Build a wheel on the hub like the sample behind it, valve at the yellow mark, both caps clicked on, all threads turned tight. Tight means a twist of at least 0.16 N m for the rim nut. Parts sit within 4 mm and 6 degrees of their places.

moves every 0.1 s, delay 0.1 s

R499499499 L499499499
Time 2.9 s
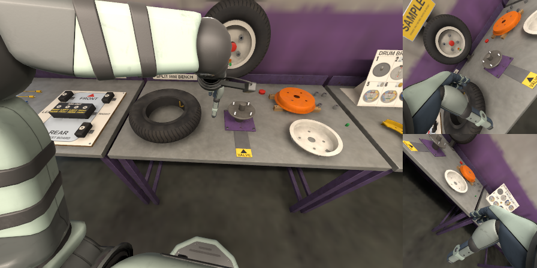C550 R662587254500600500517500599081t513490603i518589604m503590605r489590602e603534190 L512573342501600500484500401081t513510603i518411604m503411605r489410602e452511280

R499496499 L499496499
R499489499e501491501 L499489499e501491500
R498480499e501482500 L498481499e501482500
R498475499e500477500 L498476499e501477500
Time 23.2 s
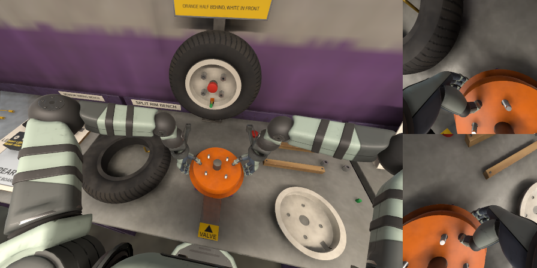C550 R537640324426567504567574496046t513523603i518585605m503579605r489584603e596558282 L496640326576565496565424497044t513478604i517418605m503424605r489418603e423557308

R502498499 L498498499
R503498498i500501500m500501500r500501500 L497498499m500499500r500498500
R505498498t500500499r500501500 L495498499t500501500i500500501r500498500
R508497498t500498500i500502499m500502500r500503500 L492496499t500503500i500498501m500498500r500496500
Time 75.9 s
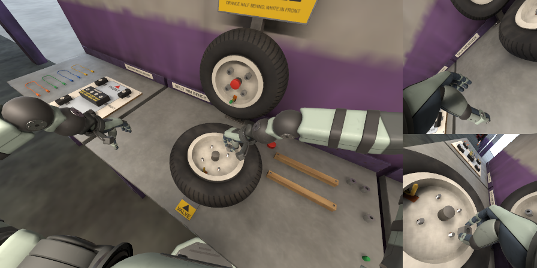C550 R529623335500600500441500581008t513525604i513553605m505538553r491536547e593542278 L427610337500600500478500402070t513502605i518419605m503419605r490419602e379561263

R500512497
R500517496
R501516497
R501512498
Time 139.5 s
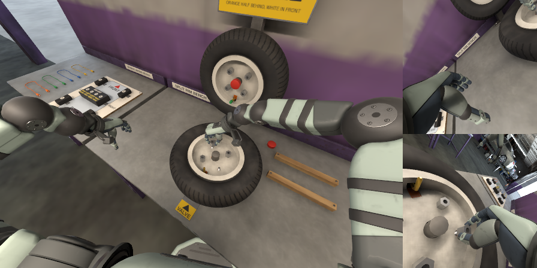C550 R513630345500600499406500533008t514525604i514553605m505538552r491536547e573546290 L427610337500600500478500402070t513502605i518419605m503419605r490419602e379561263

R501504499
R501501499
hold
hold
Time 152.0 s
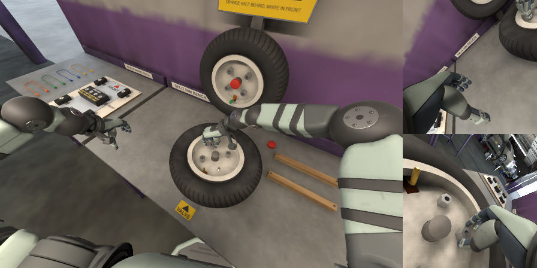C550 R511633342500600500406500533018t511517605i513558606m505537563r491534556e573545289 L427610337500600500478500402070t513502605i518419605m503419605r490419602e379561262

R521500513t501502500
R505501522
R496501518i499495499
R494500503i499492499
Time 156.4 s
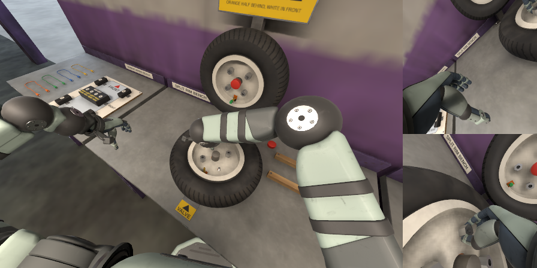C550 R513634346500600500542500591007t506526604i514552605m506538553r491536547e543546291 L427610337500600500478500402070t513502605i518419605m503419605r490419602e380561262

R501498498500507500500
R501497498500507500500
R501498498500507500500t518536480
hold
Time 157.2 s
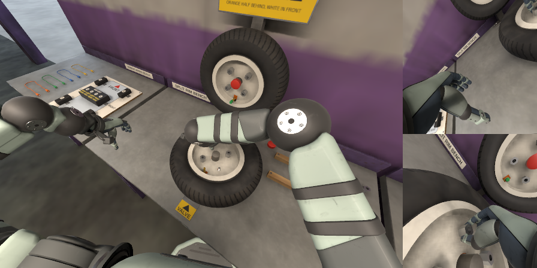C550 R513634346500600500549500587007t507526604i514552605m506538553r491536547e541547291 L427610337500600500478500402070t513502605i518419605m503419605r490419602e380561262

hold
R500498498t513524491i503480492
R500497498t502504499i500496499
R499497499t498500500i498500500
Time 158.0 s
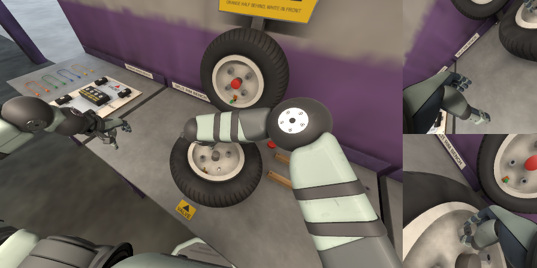C550 R513631346500600500550500587010t507524604i515555606m506538553r491536547e541545290 L427610337500600500478500402070t513502605i518419605m503419605r490419602e380561262

R520462494500503500500t502492500i498508500m500499504r500499503e513473487
R539473489500506500500t504490501i499511501m500498506r500499504e524473487
R557487485500509500500t504492501i499510501m500499507r500499504
R566496483500510500500i499505500m500500505r500499505
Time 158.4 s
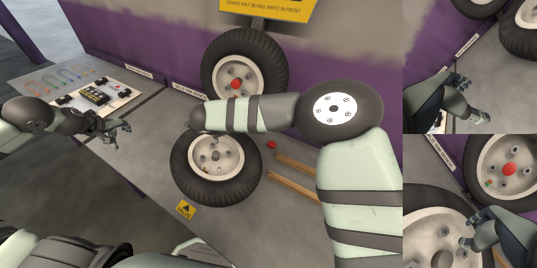C550 R525617343500600500555500583021t510516604i514563606m506536557r491535550e553532285 L427610337500600500478500402070t513502605i518419605m503419605r490419602e380561263

R568499482500510500500t502498500m500501504e539485486
R567501481500511500500r500499503e537487484
R567501481500511500500
R566503481500510500500r500500501
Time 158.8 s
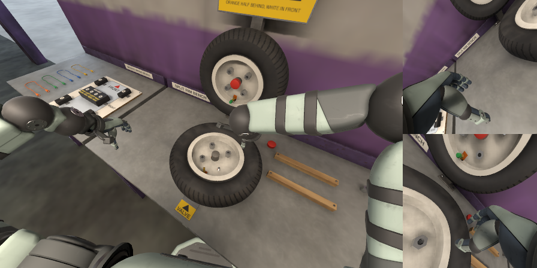C550 R548617336500600500566500575026t512513604i513566605m506537562r491534554e565527280 L427610337500600500478500402070t513502605i518419605m503419605r490419602e379561263

R568505481500510499500
R568508482500511499500
R567509482500511500500
R566510482500510500500e542512481
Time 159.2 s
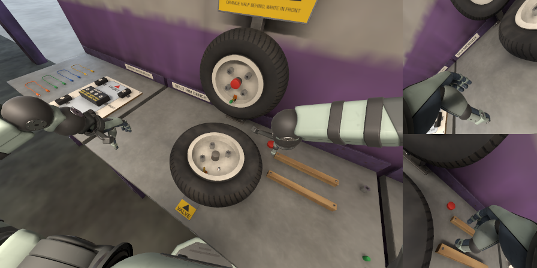C550 R576619329500600500576500565026t512513604i513566605m506537562r491534555e583527273 L427609337500600500478500402070t513502605i518419605m503419605r490419602e379561263

R566512481500510500500e541515480
R566513481500511500500e537516479
R566514481500511499500e534517477
R566514482500510499500
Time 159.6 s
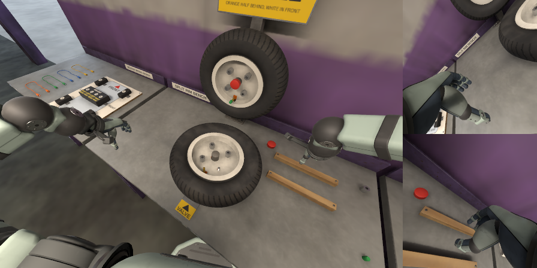C550 R603625322499600500585500552026t512513604i513566605m506537562r491534555e600533264 L427610337500600500478500402070t513502605i518419605m503419605r490419602e379561263

R565513482500510500500
R565513482500510500500
R565513481500510500500
R565513482500510499500
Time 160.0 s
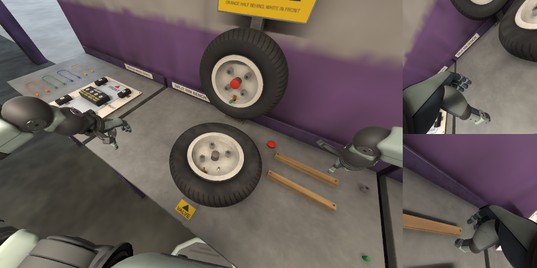C550 R630631314499600500592501539026t512513604i513566605m506537562r491534555e612540254 L427610337500600500478500402070t513502605i518419605m503419605r490419602e379561263

R564513482501511499500
R559513483501510500500
R553511485500508500500
R541508488500506499500
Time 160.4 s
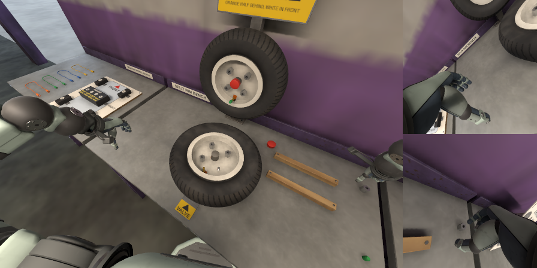C550 R657637307499600500597501525026t512513604i513566605m506537562r491534555e618547248 L427610337500600500478500402070t513502605i518419605m503419605r490419602e379561263

R527505492500505499500
R513502496
hold
hold
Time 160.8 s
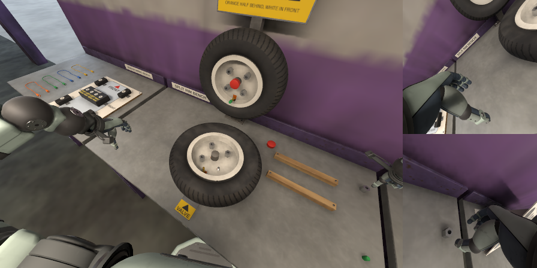C550 R670640304500600500598500518026t512513604i513566605m506537562r491534555e619552250 L427610337500600500478500402070t513502605i518419605m503419605r490419602e379561263

hold
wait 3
R498499499
R497499500
hold
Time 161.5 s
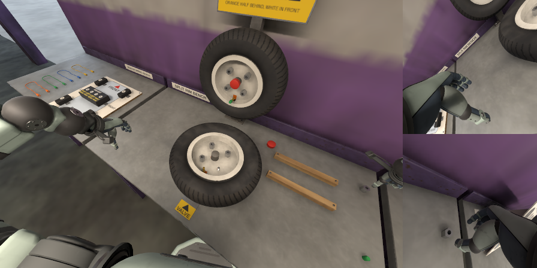C550 R669640304500600500598500518026t512513604i513566605m506537562r491534555e619551250 L427610337500600500478500402070t513502605i518419605m503419605r490419602e379561263

hold
hold
R499507500500494500500
R499516502500487500500e506510492
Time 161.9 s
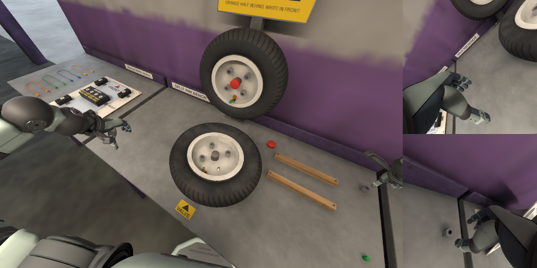C550 R669640304500600500598500519026t512513604i513566605m506537562r491534555e619552249 L427610337500600500478500402070t513502605i518419605m503419605r490419602e379561263

R499526503500484500500
R499531504500485500500
R499529502500490500500
R499522501
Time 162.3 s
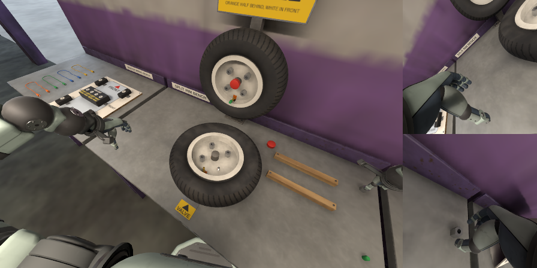C550 R669650306500600500593500537026t512513604i513566605m506537562r491534555e621557248 L427610338500600500478500402070t513502605i518419605m503419605r490419602e379561263

R499511500
R499503499
hold
hold
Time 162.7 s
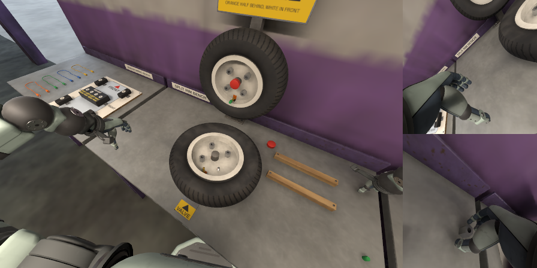C550 R669656306500600500591500541026t512513604i513566605m506537562r491534555e621560250 L427610337500600500478500402070t513502605i518419605m503419605r490419602e379561263

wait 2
R500499499t500504500i500497500
R501499498t500507500i500493500
Rt500510500i500490500
Rt500511500i500489500
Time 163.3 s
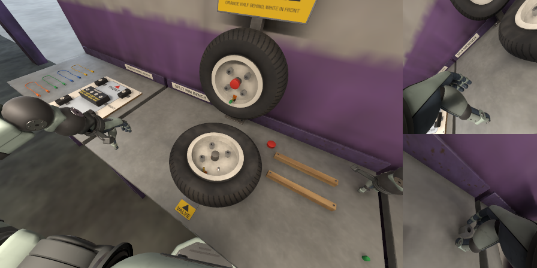C550 R669656306500600500591500540022t512516604i513563605m506537562r491534555e622560250 L427610337500600500478500402070t513502605i518419605m503419605r490419602e379561263

Rt500502500i500497500
R499497499t501510497i501489497m500500499r500500499
R499485499t502519493i503480492m500500497r500500497
R495473499500498500500t503526490i504475489
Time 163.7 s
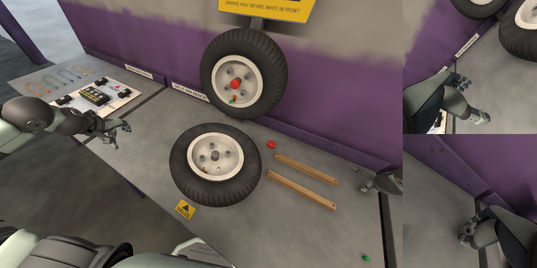C550 R669655305500600500591500540009t513524604i513554605m506537561r491534555e622559249 L427610337500600500478500402070t513502605i518419605m503419605r490419602e379561263

R476468500500489500500t502524491m500500497
R455470501500480500500m500500497r500500498
R441474503500475500500r500500498
R435477504500472500500t504524490m500500497r500500498e499484475
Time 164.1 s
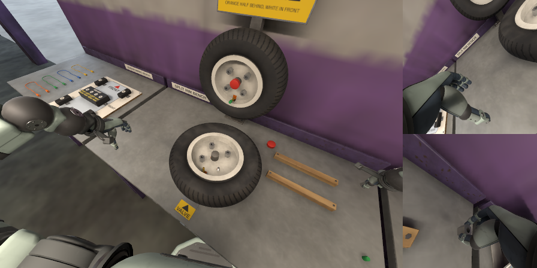C550 R656643307500600500582500557007t511525604i516553605m506537557r491534552e622550238 L427610337500600500478500402070t513502605i518419605m503419605r490419602e379561263

R433479505500471500500e498487479
R434480506499471500500t507524490m500500498r500501498e496486486
R434479506499471500500m500500498
R433479506499471501500
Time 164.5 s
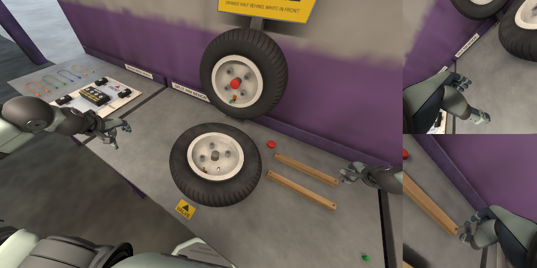C550 R628634310501600500551500586007t511526604i516553605m506537555r491535549e620544231 L427610338500600500478500402070t513502605i518419605m503419605r490419602e379561263

R433480506500471501500m500501498r500501498
R433480506500471501500e493487505
R434480506500471501500e491487510
R433481506499470500500e488485516
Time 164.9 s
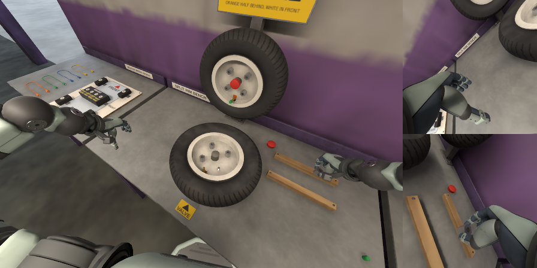C550 R601626313500600500512500599008t512526604i516553605m506538553r491536547e617537233 L427610338500600500478500402070t513502605i518419605m503419605r490419602e379561263

R433484506499470500500t506524490e486484522
R433486506500471501500
R432488506500471501500
R433491505500471501500
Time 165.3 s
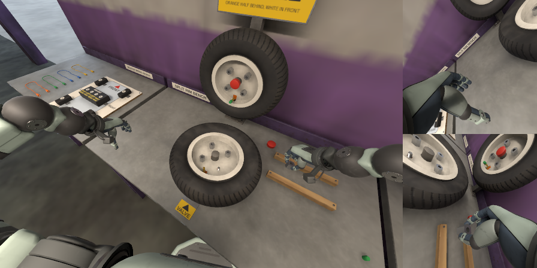C550 R576620315500600500474500597008t513525604i516553605m506538553r491536547e612532240 L427610338500600500478500402070t513502605i518419605m503419605r490419602e379561263

R433494506500471501500
R433496506500471501500
R433498506500471500500
R434499505500471500500
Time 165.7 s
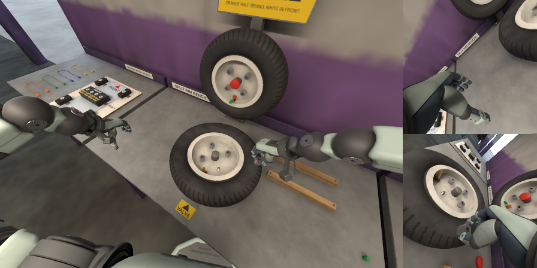C550 R545617318500600500432500574008t515525604i516553605m506538553r491536547e597526260 L427610338500600500478500402070t513502605i518419605m503419605r490419602e379561263

R437500505500473501500
R445502504500476501500
R466510502500485501500
R486517500500493501500e492514518
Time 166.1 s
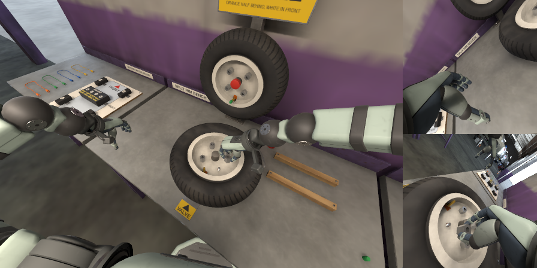C550 R522617320501600500412500547008t515525604i516553605m506538553r491536547e586527271 L427610337500600500478500402070t513502605i518419605m503419605r490419602e379561263

R498513499e500512510
Rt505524490
hold
hold
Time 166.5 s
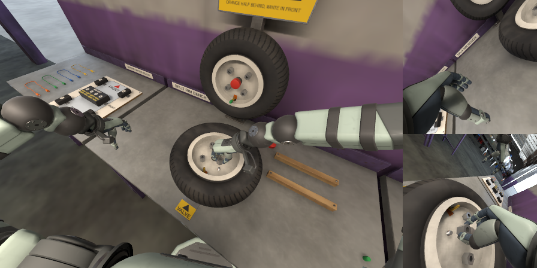C550 R518622321500600500409500541008t516525604i516553605m506538553r491536547e583530275 L427609337500600500478500402070t513502605i518419605m503419605r490419602e379561263

hold
hold
hold
hold
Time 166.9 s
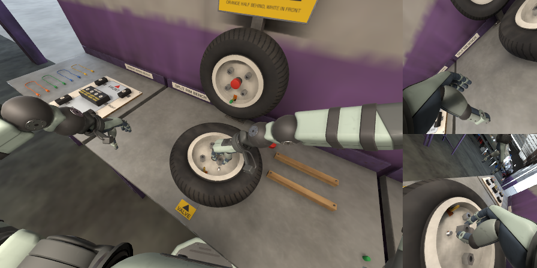C550 R518622321500600500409500542008t518525604i516553605m506538553r491536547e584530276 L427610337500600500478500402070t513502605i518419605m503419605r490419602e380561263

Rt500524490
hold
R502499498
hold
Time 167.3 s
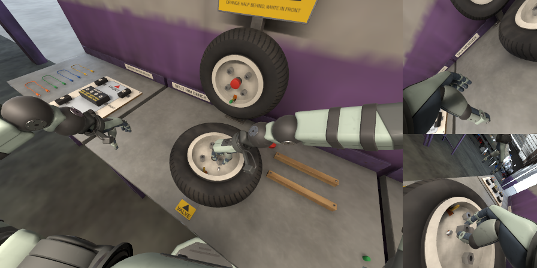C550 R518622321500600500409500542008t517525604i516553605m506538553r491536547e584530275 L427609337500600500478500402070t513502605i518419605m503419605r490419602e379561263

hold
hold
R500508495
R499516492
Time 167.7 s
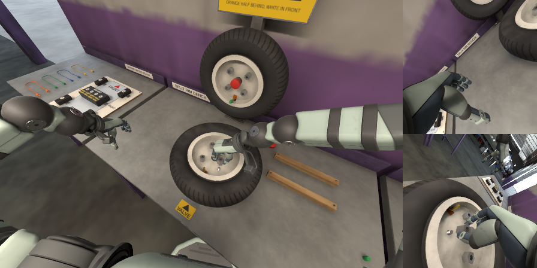C550 R519622320500600500409500542008t517525604i516553605m506538553r491536547e584530275 L427609337500600500478500402070t513502605i518419605m503419605r490419602e379561263

R500518493
R501514497
R501511498
R501508499
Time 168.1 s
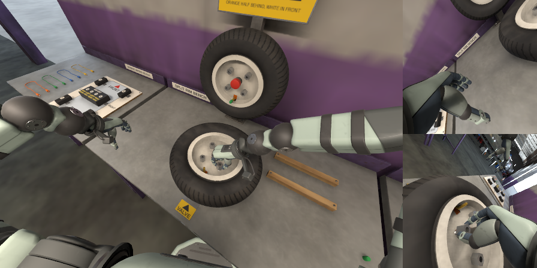C550 R518629319500600500409500542008t517525604i516553605m506538553r491536547e584534278 L427609337500600500478500402070t513502605i518419605m503419605r490419602e379561263

R501506499
hold
hold
R502502499
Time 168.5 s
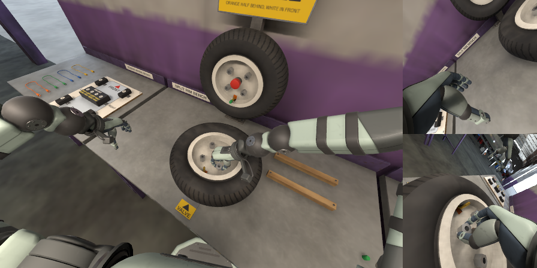C550 R518630319500600500409500542008t516525604i516553605m506538553r491536547e583535280 L427609338500600500478500402070t513502605i518419605m503419605r490419602e379561263

R501499497t501518493i501481492
R499500495t500506498i500494498
R497501493t500499500i499500500
R497501492i500501500
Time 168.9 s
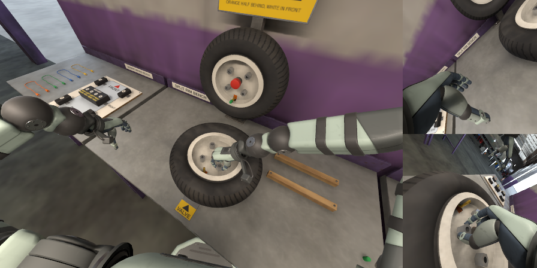C550 R518631318500600500409500542009t514524604i516554605m506538553r491536547e583535279 L427609337500600500478500402070t513502605i518419605m503419605r490419602e379561263

R497500492t502500500
R497499492t501500500i501501500
R500499493t499496500i499503500m500499504r500499503
R511499498t498496500i498503500m500498506r500499504
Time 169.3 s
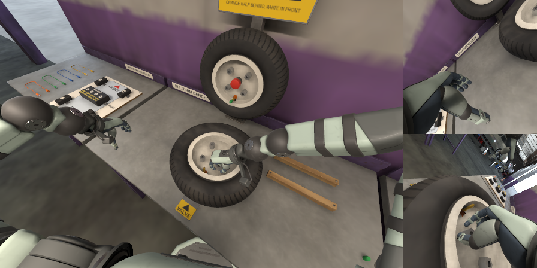C550 R516631315500600500409500542011t516523604i516555605m506538553r491536547e583535279 L427609337500600500478500402070t513502605i518419605m503419605r490419602e379561263

R521500506t497497500i497503500m500498506r500499504
R514500519m500500505r500499505
R502500528
R487501516i499493499
